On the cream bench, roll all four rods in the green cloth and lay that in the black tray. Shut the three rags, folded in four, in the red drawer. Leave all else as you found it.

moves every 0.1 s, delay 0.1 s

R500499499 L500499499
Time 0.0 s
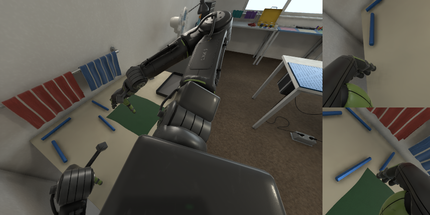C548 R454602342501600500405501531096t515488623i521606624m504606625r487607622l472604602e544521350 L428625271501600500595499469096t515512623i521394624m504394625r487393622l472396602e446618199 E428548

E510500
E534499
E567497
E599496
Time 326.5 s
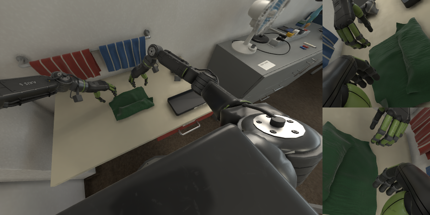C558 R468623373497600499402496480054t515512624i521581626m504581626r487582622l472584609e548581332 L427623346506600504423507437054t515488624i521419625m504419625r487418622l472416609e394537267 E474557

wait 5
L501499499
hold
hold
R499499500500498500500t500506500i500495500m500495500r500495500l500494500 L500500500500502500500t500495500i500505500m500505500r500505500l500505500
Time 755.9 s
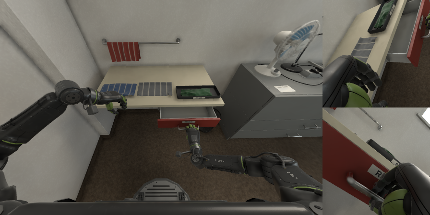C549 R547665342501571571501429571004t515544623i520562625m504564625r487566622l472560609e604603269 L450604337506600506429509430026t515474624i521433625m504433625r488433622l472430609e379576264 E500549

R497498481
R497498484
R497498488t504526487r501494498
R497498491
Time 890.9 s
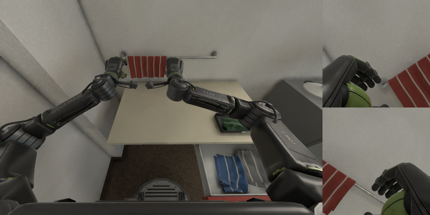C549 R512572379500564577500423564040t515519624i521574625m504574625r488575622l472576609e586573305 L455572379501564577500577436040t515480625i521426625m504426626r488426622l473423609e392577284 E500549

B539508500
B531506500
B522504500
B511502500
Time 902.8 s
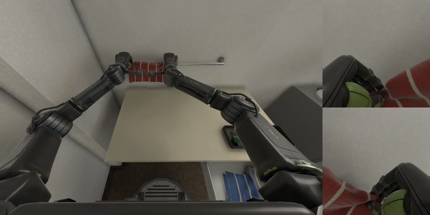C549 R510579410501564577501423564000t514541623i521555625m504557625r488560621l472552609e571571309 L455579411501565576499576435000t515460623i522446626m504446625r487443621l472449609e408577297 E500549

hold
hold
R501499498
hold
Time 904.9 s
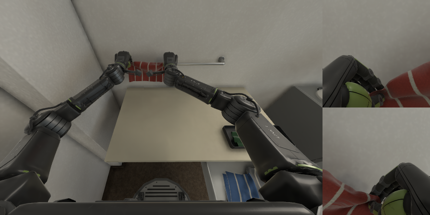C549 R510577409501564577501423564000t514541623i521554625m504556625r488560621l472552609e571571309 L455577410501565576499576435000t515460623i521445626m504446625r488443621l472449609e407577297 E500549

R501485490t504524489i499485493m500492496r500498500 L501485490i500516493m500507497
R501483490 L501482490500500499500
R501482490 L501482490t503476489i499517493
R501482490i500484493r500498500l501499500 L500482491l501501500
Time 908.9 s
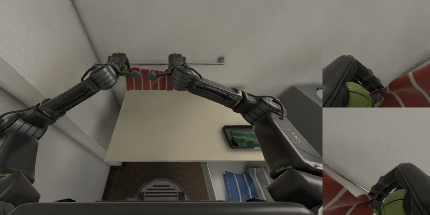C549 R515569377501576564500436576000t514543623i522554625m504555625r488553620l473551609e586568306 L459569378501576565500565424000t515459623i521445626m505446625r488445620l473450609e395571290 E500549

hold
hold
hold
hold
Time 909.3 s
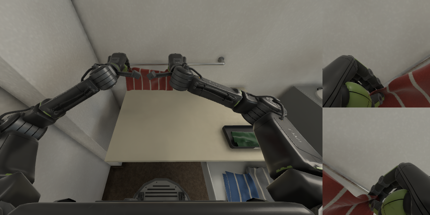C549 R515569377501576564500436576000t514543623i522554625m504555625r488553620l473551609e586568306 L459569378501576565500565424000t515459623i521445626m505446625r488445620l473450609e395571290 E500549

hold
hold
hold
hold
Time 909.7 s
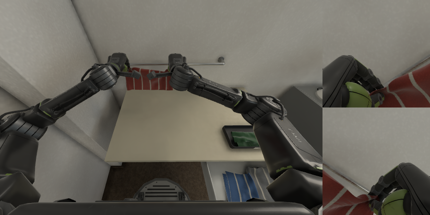C549 R515569377501576564500436576000t514543623i522554625m504555625r488553620l473551609e586568306 L459569378501576565500565424000t515459623i521445626m505446625r488445620l473450609e395571290 E500549

hold
hold
hold
R501502500 L501501500
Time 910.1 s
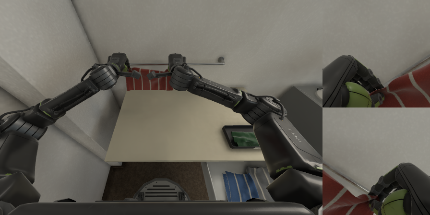C549 R515569377501576564500436576000t514543623i522554625m504555625r488553620l473551609e586568306 L459569378501576565500565424000t515459623i521445626m505446625r488445620l473450609e395571290 E500549

R502505501499500500500 L501505501499501500500
R503509503498500501500 L502509502498501500500
R503511504498499501500e504502498 L502511504498501500500
R503514504498499501500 L503514504498501499500
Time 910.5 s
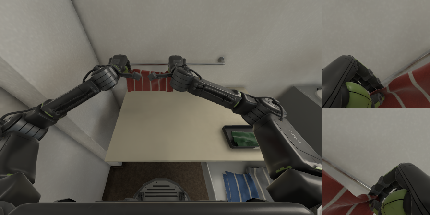C549 R515573378500578563501437578000t514543623i522554625m504555625r488553620l473551609e587569306 L459573379501577563499563423000t515459623i521445626m505446625r488445620l473450609e395572290 E500549

R503516504 L503516504498501499500e503504501
R503518504498500501500 L503518504498501499500e502504500
R503518503498499501500 L503517503
R503518502499499501500 L503518502498500500500
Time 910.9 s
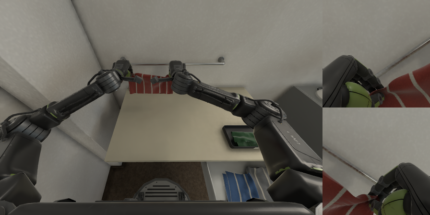C549 R516580380499580560501440580000t514543623i522554625m504555625r488553620l473551609e588571304 L460581381503579561499561421000t515459623i521445626m505446625r488445620l473450609e396573290 E500549

R503518501499500501500 L502518502498500500500
R502518501 L502518501
R501518501499500500500 L501518500500501500500
R501519500e501506497 L500519500
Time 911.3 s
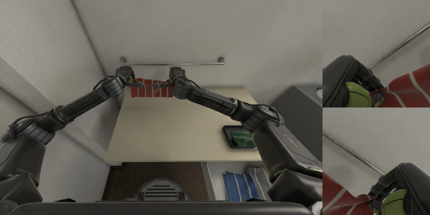C549 R517589381498580559501441581000t514543623i522554625m504555625r488553620l473551609e588575302 L461589382504581559499559419000t515459623i521444626m505446625r488445620l473450609e397577289 E500549

R501519499 L500518499500500500500
R501518498 L501518498
R500519497 L501519497
R500518496 L500518496e500506496
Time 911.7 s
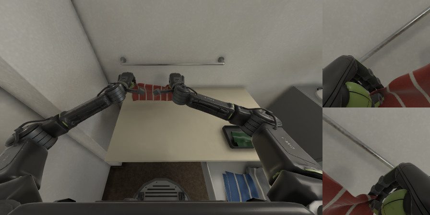C549 R517598381498581559501441581000t514543623i522554625m504555625r488553620l473551609e589579301 L461598382504581559499559419000t515459623i521444626m505446625r488445620l473450609e397581287 E500549

R500518495 L500518495
R500517492 L500516493
R501515489 L501516489
R501513486501500500500 L500512486501500500500
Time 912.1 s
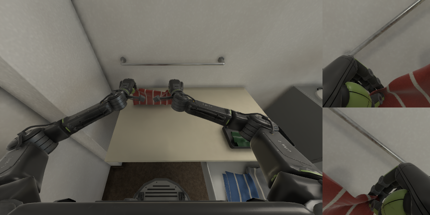C549 R517606379498581559501441581000t514543623i522554625m504555625r488553620l473551609e589584299 L461606380504581559499559419000t515459623i521444626m505446625r488445620l473450609e397585285 E500549

R500511484e505507494 L500510483
R500509482502500501500e505506494 L500509482501500500500
R501508482502500500500 L501509482502500500500
R500510482 L500510482502500500500
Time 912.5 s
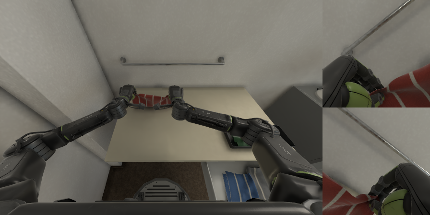C549 R517611372497579561501439579000t514543623i522554625m504555625r488553620l473551609e590587296 L461611373504580560499560420000t515459623i521444626m505446625r488445620l473450609e395588280 E500549

R500510482502500500500 L500511482502500500500
R501511482 L500510483502500500500
R501510483502500500500 L501510483e496504491
R500510483502500500500 L500510483502500500500e495504490
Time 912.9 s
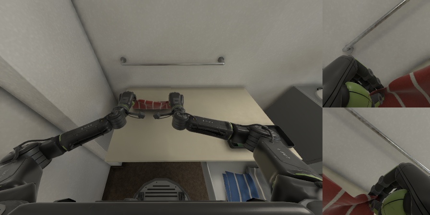C549 R517616365497578563501437578000t514543623i522554625m504555625r488553620l473551609e592591292 L461616365504578563499563422000t515459623i521444626m505446625r488445620l473450609e394592275 E500549

R500511482502500500500 L500510482e496505489
R500510482502500500500 L500511482502500500500e497506488
R500510483502500500500 L501510483503500500500
R500510483502500500500 L500510483
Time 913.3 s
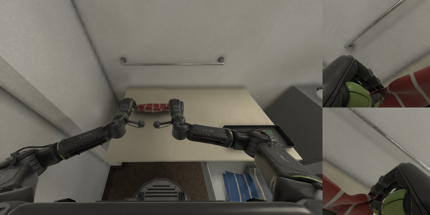C549 R517620358497576565501435576000t514543623i522554625m504555625r488553620l473551609e593595289 L461620358504576565499565424000t515459623i521444626m505446625r488445620l473450609e392594270 E500549

R500510482502500500500e502506493 L500510483502500500500
R501510482502500500500e502506494 L500510482502500500500
R501511483502500500500e501508492 L501511482502500500500
R500511483502500500500e500508491 L501511483502500501500
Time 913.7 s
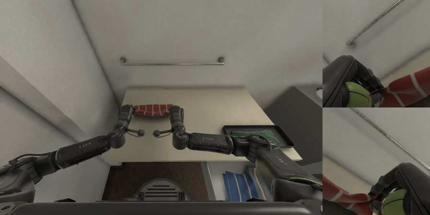C549 R517625350497574567501433574000t514543623i522554625m504555625r488553620l473551609e594598285 L461625351504574567499567426000t515459623i521444626m505446625r488445620l473450609e391596265 E500549

R500510483503500500500e500507492 L500510483502500500500
R500510482 L500510482502500500500
R500510482502500500500 L500510482502500500500
R500509482 L500509482502500500500
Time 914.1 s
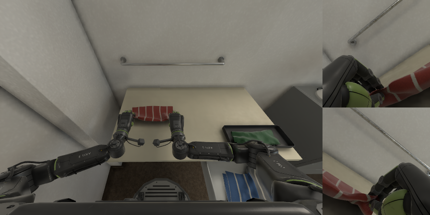C549 R517630343497572570501430572000t514543623i522554625m504555625r488553620l473551609e594602282 L461630344504572570499570428000t515459623i521444626m505446625r488445620l473450609e390598260 E500549

R501509482501500500500 L500509482
R501508484501500500500 L500508484501500500500
R500506486 L500506486501500500500
R500505489501500500500 L501504489501500500500
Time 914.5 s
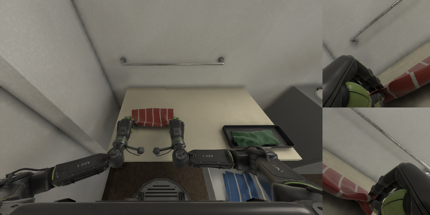C549 R517634336497570571501429570000t514543623i522554625m504555625r488553620l473551609e594605278 L460634337504570571499571430000t515459623i521444626m505446625r488445620l473450609e389600255 E500549

R500503492 L501502493
L501501496
hold
hold
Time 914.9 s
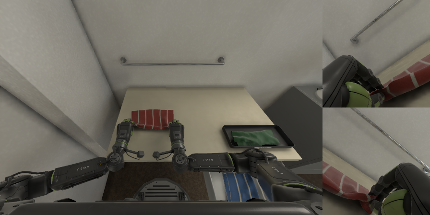C549 R517635333497570572501428570000t514543623i522554625m504555625r488553620l473551609e594607276 L461635334504570571499572430000t515459623i521444626m505446625r488445620l473450609e389601253 E500549

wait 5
Rt503519491i498487495m500494497r500501501l499502500 Lt503480491i499515494m500505498r500499501l499498501
R500499499t502505497i498498498m500502499r500507501l498509501 L500499499t501494497i500504497m500497499r499494501l498491501
Rt501489501i499510500m500511500r500510501l499515501 Lt500510501i501491500m499489501r499490501l499482501
Rt501483502i499515500m500513500r500509500l500514500 Lt500516501i501487499m500487500r500490501l499483500
Rt501480503i499515500m500512501r500510501l501509499 Lt500519502i500486500m500488501r500491501l501489499
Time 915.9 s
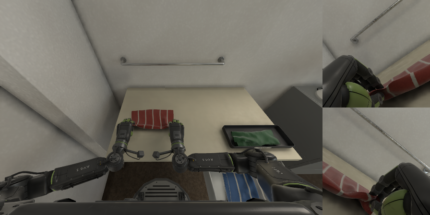C549 R517635334497570572501428570000t514542622i521556625m504558624r487559621l471558610e594607276 L460635334504570571499572430002t515459622i521443625m504442625r488440621l471442610e389601253 E500549

Rt500488501i499508500m500506500l501507499 Lt500511501i500493500m500494500l501494499
Rt500496500i500502500m500502500 Lt500503500
Lt500499500i500501500
Rt500501500 L501500499
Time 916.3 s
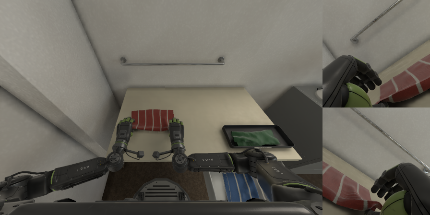C549 R517635333497570572501428570030t515524624i521569625m504569625r487568622l472570609e594607276 L460635334504570571499572430030t515476624i521431625m504431625r488431622l472429609e389601253 E500549

R501499498i500499500 L501500498501500501500e499498503
Le499498502
R500500498 L500499498
R500500497501500500500
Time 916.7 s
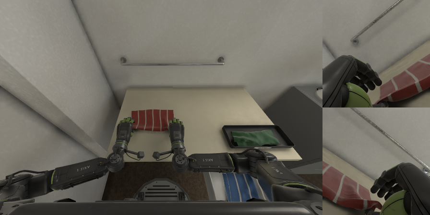C549 R517635333497570572501428570029t515525624i521568625m504569625r487569622l472570609e594607276 L460635334504569572499572431028t515475624i521432625m504431625r488431622l472429609e389600253 E500549

L501500498
R501499498 L501500498
Re500499503
L500499499
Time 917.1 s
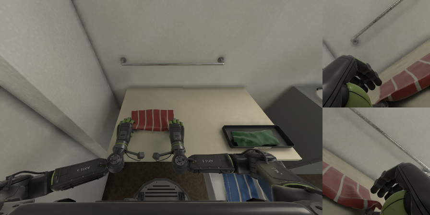C549 R517635332497569572501428569028t515525624i521568625m504569625r487569622l472571609e594607275 L461636333504569572499572431028t515475624i521432625m504431625r488431622l472429609e389601253 E500549

hold
hold
hold
R500498495 L501498495
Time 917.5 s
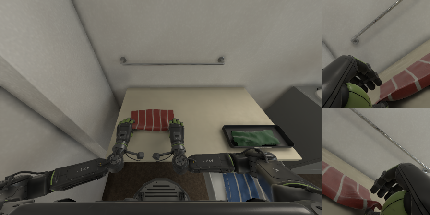C549 R517635332497569572501428569028t515525624i521568625m504569625r487569622l472571609e594607276 L460635333504569572499572431028t515475624i521432625m504431625r488431622l472429609e389600253 E500549

R500497490499500500500 L501497491499500500500
R501495486497500500500 L501495486497500499500
R501492484495500500500 L500491484495500499500
R502484488491498499500 L500484489491503501500
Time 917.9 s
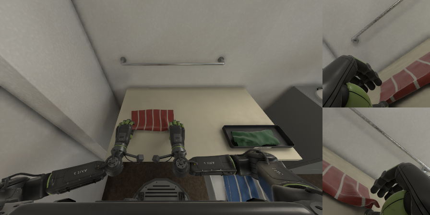C549 R517634328497571570501430571028t515525624i521568625m504569625r487569622l472571609e594607275 L461634329505571570499570428028t515475624i521432625m504431625r488431622l472429609e388600251 E500549

R503478494487495498500e512484509 L500478495488506502500
R504476498487492497500e515478513 L500476499487507503500
R504479500487490497500 L500478500488509504500
R504482501488489498500 L500481501489511504500
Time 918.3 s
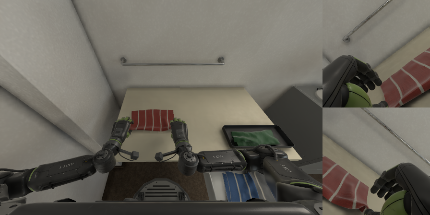C549 R518626325495583556491444583028t515525624i521568625m504569625r487569622l472571609e599602278 L461626326507583556490556418028t515475624i521432625m504431625r488431622l472429609e383592253 E500549

R504483501489488498500 L499484502490512504500
R504485501490487497500 L499486504490513504500
R500500499501501500500 L500500499500500500500
hold
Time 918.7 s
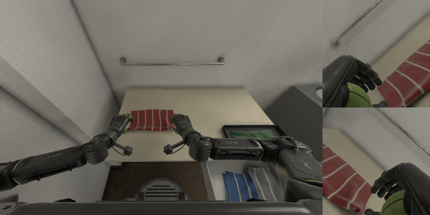C549 R519620326490590542476457587028t515525624i521568625m504569625r487569622l472571609e607591281 L460622326509588547480548415028t515475624i521432625m504431625r488431622l472429609e378583256 E500549

hold
R500499500500500500500
hold
hold
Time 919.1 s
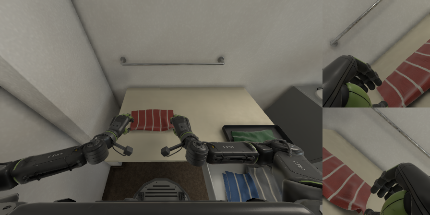C549 R518621325491588546481453587028t515525624i521568625m504569625r487569622l472571609e605594280 L461622326510588547479548415028t515475624i521432625m504431625r488431622l472429609e378583256 E500549

B496496499
B487488497
B479480496
B479479496
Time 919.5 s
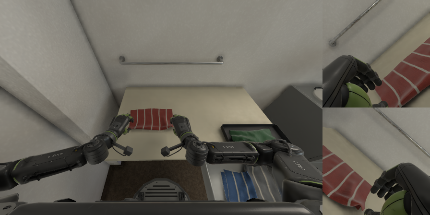C549 R519622324491589545481454587028t515525624i521568625m504569625r487569622l472571609e605594279 L461622325510588547480548415028t515475624i521432625m504431625r488431622l472429609e379583255 E500549

B486486497
hold
hold
hold
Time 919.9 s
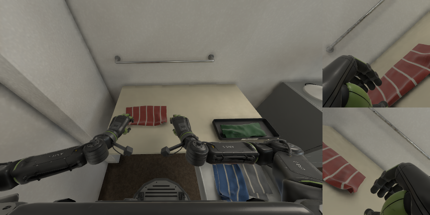C549 R518621326490588546482453586028t515525624i521568625m504569625r487569622l472571609e603594281 L460621327509588547479548415028t515475624i521432625m504431625r488431622l472429609e377584257 E500549

hold
hold
hold
hold
